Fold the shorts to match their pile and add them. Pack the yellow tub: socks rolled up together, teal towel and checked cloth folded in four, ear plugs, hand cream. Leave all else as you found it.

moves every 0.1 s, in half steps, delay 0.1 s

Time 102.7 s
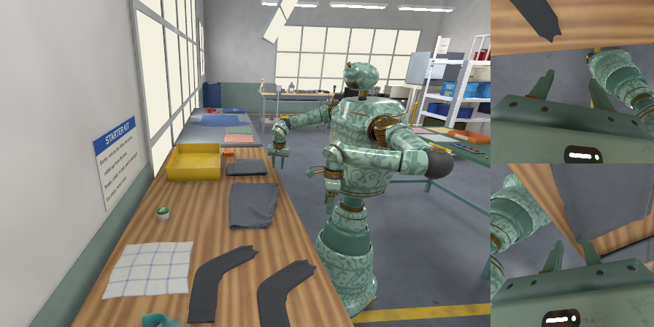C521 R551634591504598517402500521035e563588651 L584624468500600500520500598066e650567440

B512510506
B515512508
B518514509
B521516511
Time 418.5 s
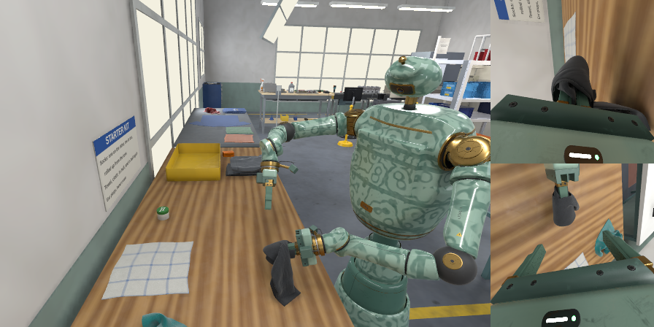C521 R526617451496586449492449414110e550572548 L531648434404527509524594478005e639614385

L492488500490502525500e508518517
L493488501489502526500e505514517
L493488501489502526500e503514519
L494488500490500525500
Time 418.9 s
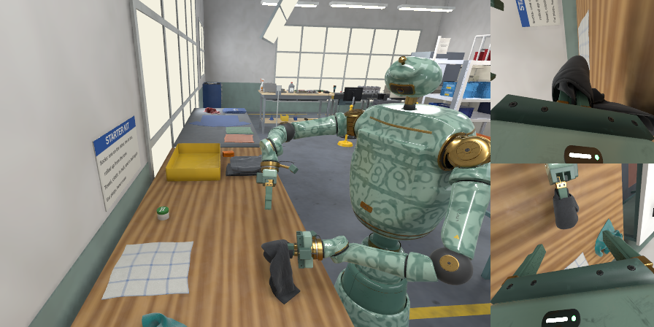C521 R526617451496586449492449414110e550572548 L529646434401509509506595470005e641618389

L496488501488500522500
L497490500477500516500
L500496500468500510500
L500498500464500505500
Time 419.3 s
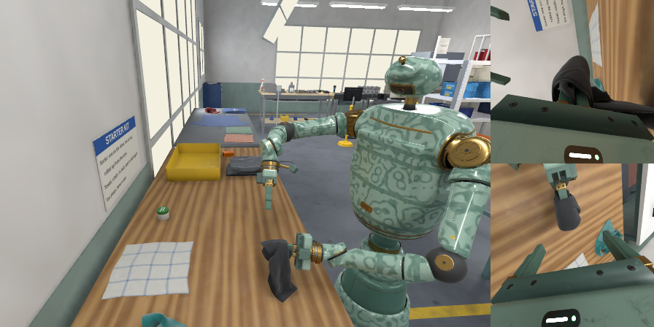C521 R526617451496586449492449414110e550572548 L528644434400497509494590457005e640620392

L500498500463500504500
L501500499464500503500
L503500500466498504500
L501498499464498505500
